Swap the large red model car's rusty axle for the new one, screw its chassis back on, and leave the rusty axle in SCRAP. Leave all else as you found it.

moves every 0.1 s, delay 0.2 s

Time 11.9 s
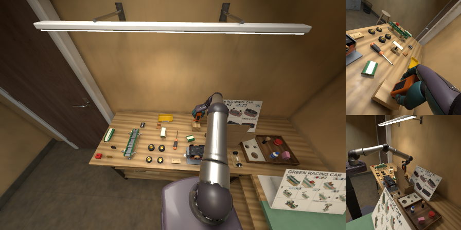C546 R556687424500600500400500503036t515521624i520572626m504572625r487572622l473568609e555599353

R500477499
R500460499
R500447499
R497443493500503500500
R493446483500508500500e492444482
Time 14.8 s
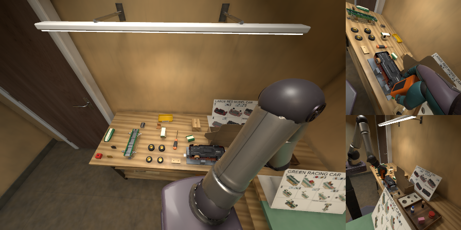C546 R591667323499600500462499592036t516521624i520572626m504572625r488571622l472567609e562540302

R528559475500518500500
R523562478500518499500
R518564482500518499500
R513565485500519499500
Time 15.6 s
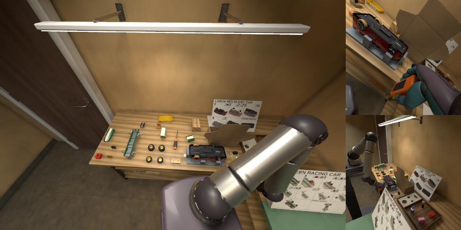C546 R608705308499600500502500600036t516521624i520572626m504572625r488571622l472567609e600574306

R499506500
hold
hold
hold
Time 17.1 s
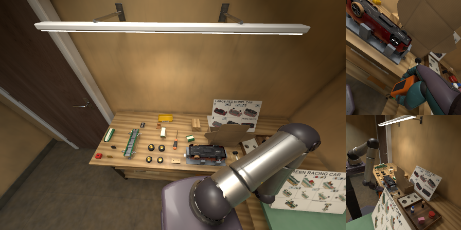C546 R608717308500600500508500600036t515521625i520572626m504572625r487571622l472567609e604583307

R500499517
hold
hold
hold
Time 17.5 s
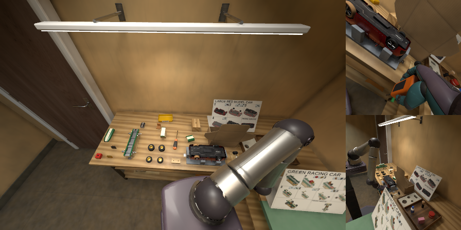C546 R609717316500600500507500600036t515521625i520571626m504572625r487571622l472567609e602582311

R499486490
R498473482500498500500
R498457483500493500500
R497447492500487500500
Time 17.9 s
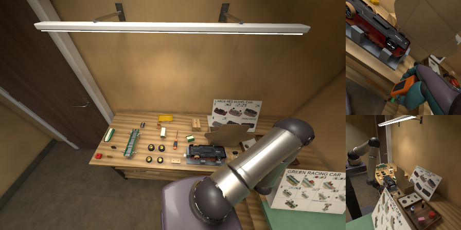C546 R609715314500600500507500600036t515521625i520571626m504572625r487571622l472567609e601581311

R498440504500482500500
R498436511499479500500
R497435517499477500500
R496436521499477500500
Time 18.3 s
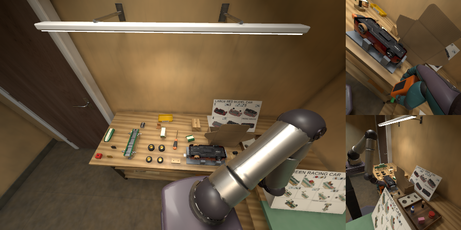C546 R608698313500600500493500600036t514521625i520571626m504572625r487571622l472567609e594567308

R495438525499477500500
R493439528499477500500e455466494
R489442532500477500500
R485446535500477499500
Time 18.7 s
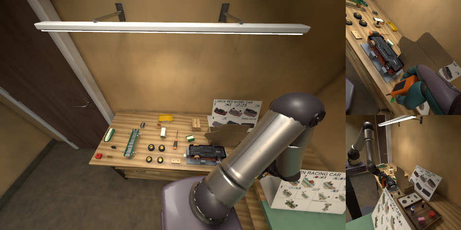C546 R607677320500600499467501594036t514521625i520571626m504572625r487571622l472567609e579552308

R478457541500478499500
R472468546499478500500
R467484549499478500500
R466497548500479500500t502534489i500479494
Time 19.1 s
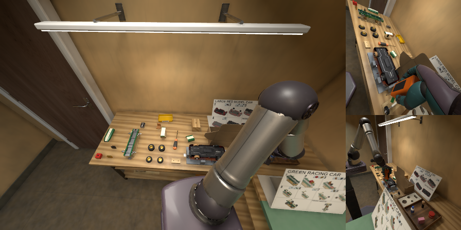C546 R602660332502600499443502582036t514521625i520571626m504572625r487571622l472567609e565543306

R471505540500482500500
R478508530501487500500
R487505516
R494502506501497500500
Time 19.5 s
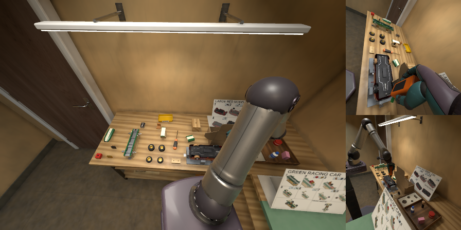C546 R593659346502600499427502568036t514521625i521571626m504572625r487571622l472567609e559542311

hold
R499499499
hold
hold
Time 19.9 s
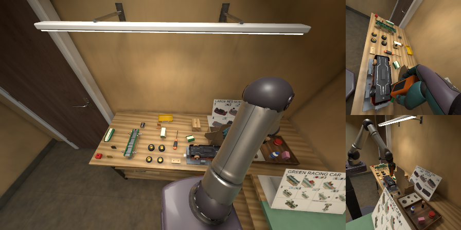C546 R590661351502600499423502563036t515521625i521571626m504572625r487572622l472567609e558544313

hold
Rt503534489
hold
R500498498
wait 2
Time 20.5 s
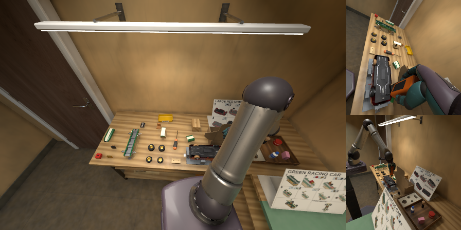C546 R590661351502600499423502563036t515521625i521571626m504572625r487571622l472567609e558544313

R504499494
R508500492
R508501492
R505503495
R502504497
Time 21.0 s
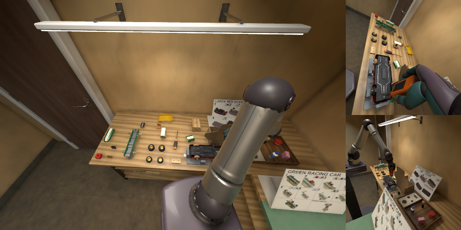C546 R591661350502600499423502563036t515521625i521571626m504572625r487571622l472567609e559544313

R500506498
R500507499
R499507499
hold
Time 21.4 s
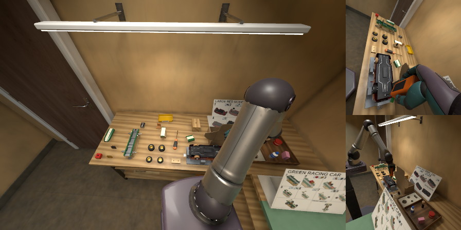C546 R593662349502600499423502563036t515521625i521571626m504572625r487571622l472567609e561545314

R499501499
hold
hold
R500502498
R500507499
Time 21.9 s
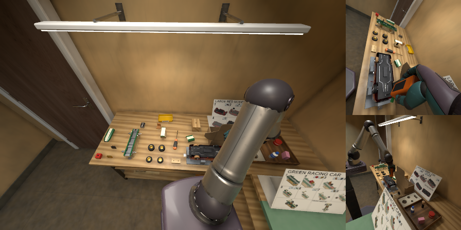C546 R592665349502600499423502563036t515521625i521571626m504572625r487571622l472567609e562546315

R500510499
R500511499
R500509499t503535488i499480494m500491498
R500508499
R500506499
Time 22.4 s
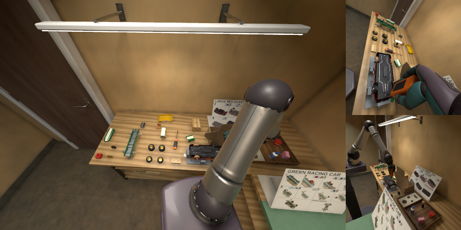C546 R593665349502600500423501563036t516520625i521571626m504571624r487571621l472567609e562547316

hold
hold
hold
hold
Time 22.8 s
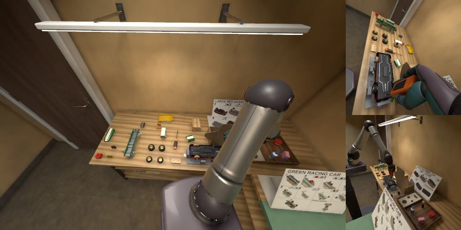C546 R593665349502600500423502563036t517521624i520572625m504571624r487570621l472567609e562546316

hold
R499506499
hold
hold
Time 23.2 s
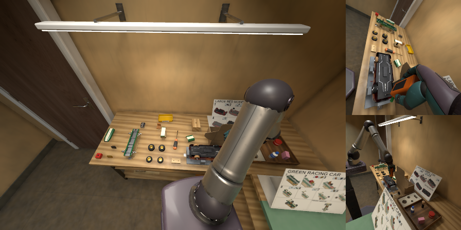C546 R593665349502600500423501563035t517521624i520572625m504571624r487570621l472567609e562546316

hold
hold
hold
R500506498
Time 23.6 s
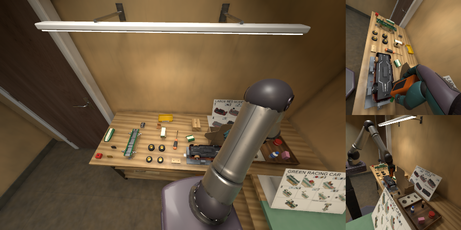C546 R593664349502600500423502563035t517521624i520572625m504571624r487570621l472567609e562546316

hold
hold
hold
R500507499
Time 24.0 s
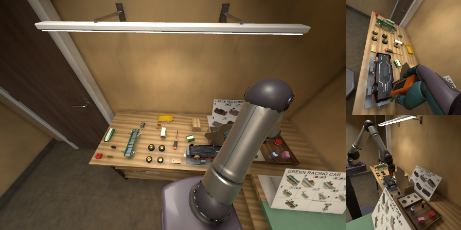C546 R593664349502600500423502563035t517521624i520572625m504571624r487570621l472567609e562546315

hold
R500506499
hold
hold
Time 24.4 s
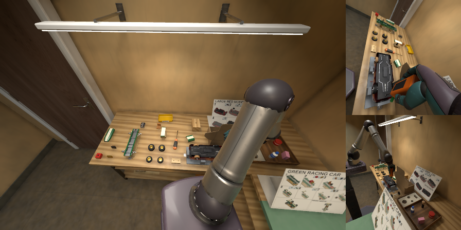C546 R593664349502600500423501563035t517521624i520572625m504571624r487570621l472567609e562546315

hold
hold
hold
hold
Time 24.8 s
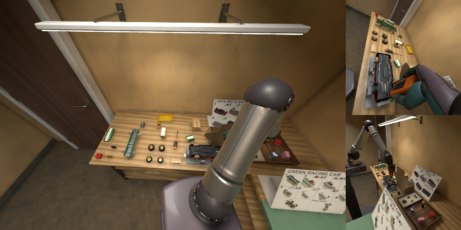C546 R593664349502600500423501563035t517521624i520572625m504571624r487570621l472567609e562546315

hold
R500506499
hold
hold
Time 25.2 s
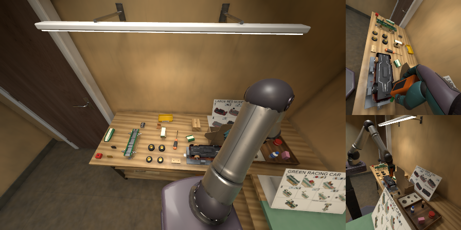C546 R593664349502600500423501563035t517521624i520572625m504571625r487570621l472567609e562546315

hold
hold
hold
hold
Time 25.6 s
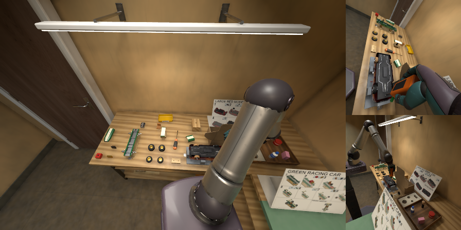C546 R593664349502600500423501563036t517521624i520572625m504571625r487570621l472567609e562546315

hold
hold
hold
hold
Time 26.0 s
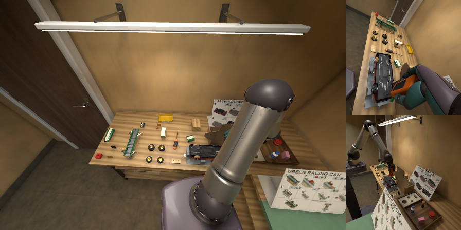C546 R593664349502600500423501563036t517521624i520572625m504571625r487570621l472567609e562546315

R500501499
R500495498
R500490499
R498485499
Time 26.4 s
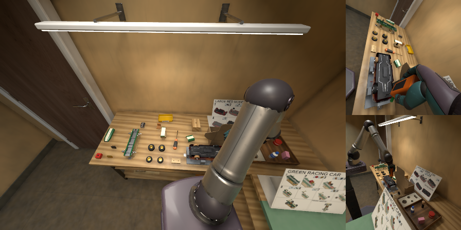C546 R593664349502600500423502563036t517521624i520572625m504571625r487570621l472567609e562546315

R489480500500498500500
R476478500500496500500
R457480502500494500500
R442485502500492499500
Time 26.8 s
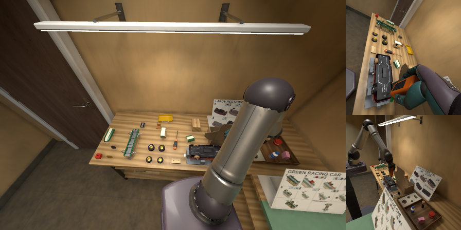C546 R592660349502600499422502563036t517521624i520572625m503572625r487571621l472567609e559544313

R431491503500491500500
R428495503500491500500
R427498503500491500500
R428501503500491500500
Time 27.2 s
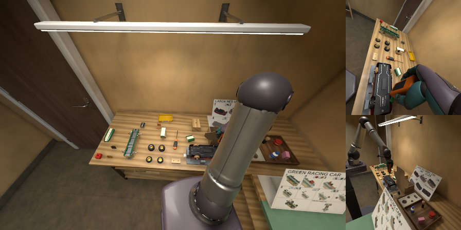C546 R575655350502600499418502556036t517521624i520572625m503571625r487571621l472567609e549538307

R429505503500491500500
R433509503500492500500
R445511502500493500500
R459510501500495500500
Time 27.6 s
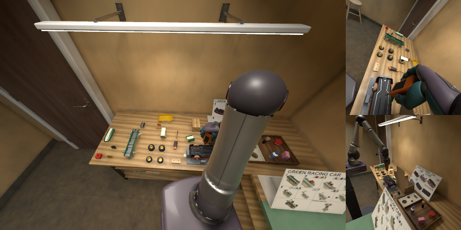C546 R551656352503600499412503547036t517521624i520572625m503571625r487571621l472567609e540534302

R477507500500497501500
hold
hold
hold
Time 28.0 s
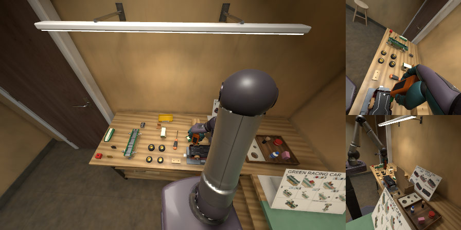C546 R535660353503600499409503541036t517521624i520572625m503572625r487571621l472567609e536534303

hold
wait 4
R501499500
hold
hold
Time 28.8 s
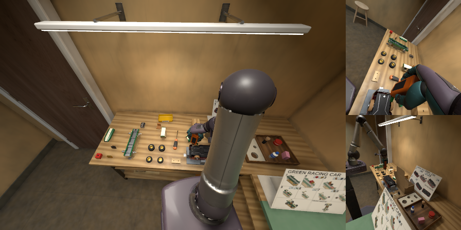C546 R535660353502600499409502541036t517521624i520572625m503572625r487571621l472567609e536534304

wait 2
R502500499
R504502499
R504505499e506503505
R503507499
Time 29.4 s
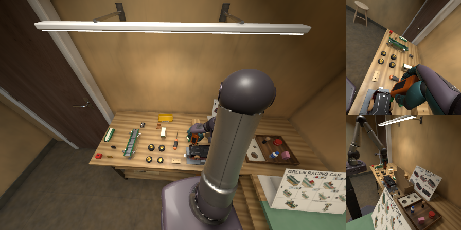C546 R535660353502600499409502541036t517521624i520572625m503572625r487571621l472567609e536535304

R501509499
R500509499
R500506499
hold
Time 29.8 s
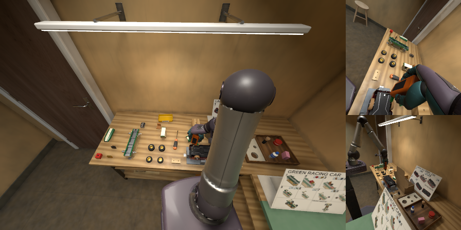C546 R536663353502600499409502541036t517521624i520572625m503572625r487571621l472567609e538536306

R501500498
hold
hold
hold
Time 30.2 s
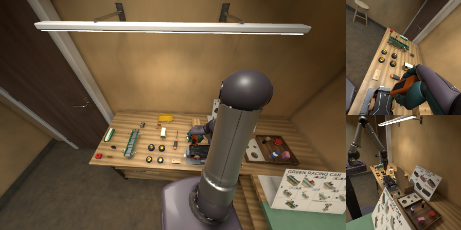C546 R536664353502600499409502541036t517521624i520572625m503572625r487571621l472567609e539537308

R500502499
R500507499
R499512499
R499514499
R500509499500500499500
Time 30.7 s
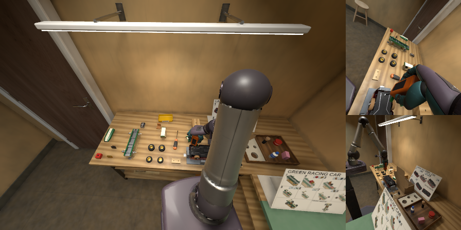C546 R535665354502600499409502541036t517521624i520572625m503571625r487570621l472567609e539537309

R500507498
R501506498
R501505499
hold
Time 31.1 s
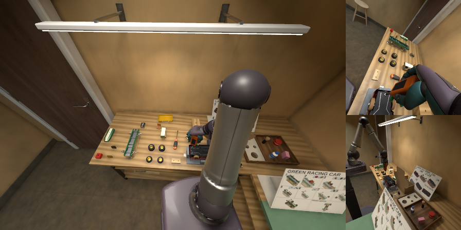C546 R535666354502600500409502541035t518521624i520572625m503571625r487570621l472567609e539537310

hold
hold
hold
hold
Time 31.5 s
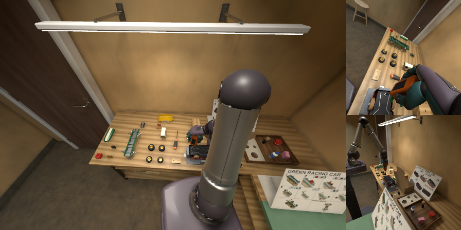C546 R535666354502600500409502541035t518521624i520572625m503571625r487570621l472567609e539537310

hold
R501505499
hold
hold
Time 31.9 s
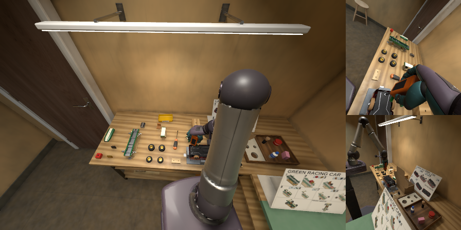C546 R535666354502600500409502541035t518521624i520572625m503571625r487570621l472567609e539537309

hold
hold
hold
hold
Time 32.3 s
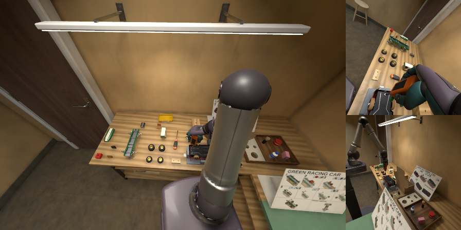C546 R535665354502600499409502541035t518521624i520572625m503571625r487570621l472567609e539537309

R502506498
hold
R502505499
R501506499
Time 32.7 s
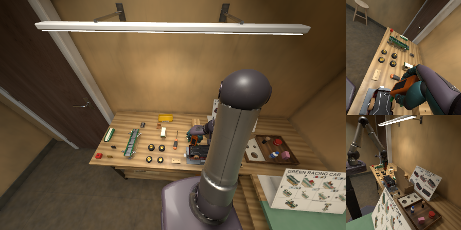C546 R535665354502600500409502541035t518521624i520572625m503571625r487570621l472567609e539537309

R501506499
R501506499
hold
R501505499
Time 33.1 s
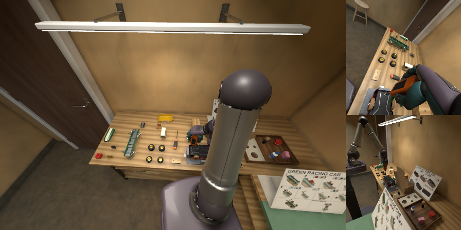C546 R535665354502600500409502541035t518521624i520572625m503571625r487570621l472567609e539537309

hold
R501506499
hold
hold
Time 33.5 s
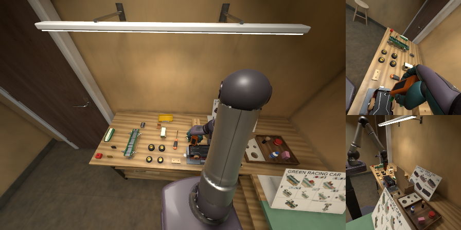C546 R535665354502600499409502541035t518521624i520572625m503571625r487570621l472567609e539537309

hold
hold
hold
hold
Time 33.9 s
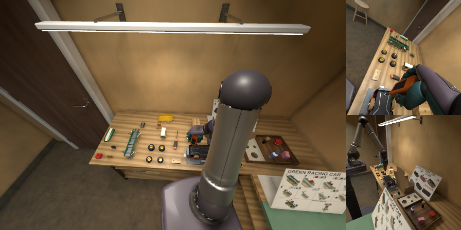C546 R535665354502600500409502541035t518521624i520572625m503571625r487570621l472567609e539537309

hold
R503499499
R504492498
R504485499
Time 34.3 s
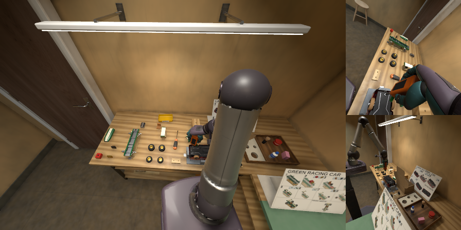C546 R535665354502600500409502541035t518521624i520572625m503571625r487570621l472567609e539537309

R502479500
R502475507
R504474516
R509478533
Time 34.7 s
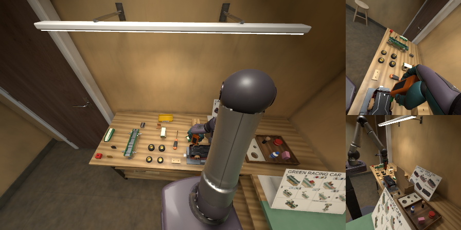C546 R536661353503600499409503541036t517521624i520572625m503572625r487570621l472567609e538535305

R513484548
R516492559
R516499564
R516505564501500500500
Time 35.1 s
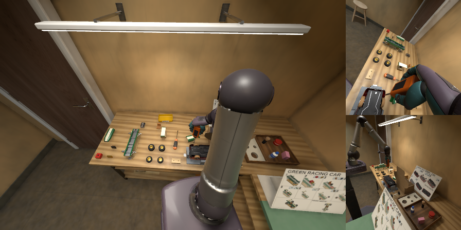C546 R538654363503600499409503541036t517521624i520572625m503572625r487570621l472567609e537535305

R516510563
R516513562
R516514562e512538544
R516515562e513541542
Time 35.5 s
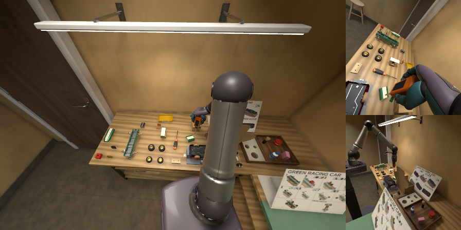C546 R544656387503600499409503541036t517521624i520572625m503572625r487570621l472567609e538544320

R516515562e514544540
R515514561
R514513558
R512511548
